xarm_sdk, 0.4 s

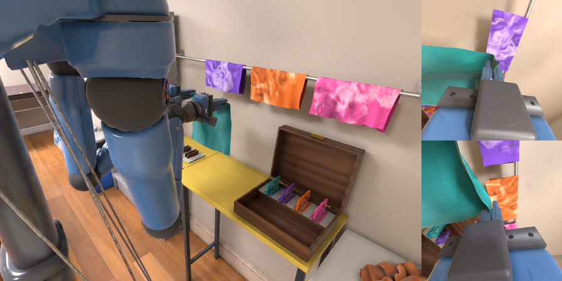R 536 99 419, 100 9 -1, 1 0 100, 6. L 519 283 420, 100 9 0, 0 0 100, 6. Base. Camera -42 -567 693, 55 71 -44, 79 -61 1
right.set_servo_cartesian([536.3, 99.4, 419.4, 90.3, -0.1, 95.0])
right.set_gripper_position(55)
left.set_servo_cartesian([519.5, 283.4, 419.8, 90.0, -0.1, 95.3])
left.set_gripper_position(53)
base.move(0.0, 0.0, 0.0)

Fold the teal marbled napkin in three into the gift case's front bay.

right.set_servo_cartesian([536.1, 100.5, 419.4, 90.3, -0.1, 95.0])
right.set_gripper_position(0)
left.set_servo_cartesian([519.3, 284.7, 419.6, 90.0, 0.0, 95.3])
left.set_gripper_position(2)
base.move(0.0, 0.2, 0.0)
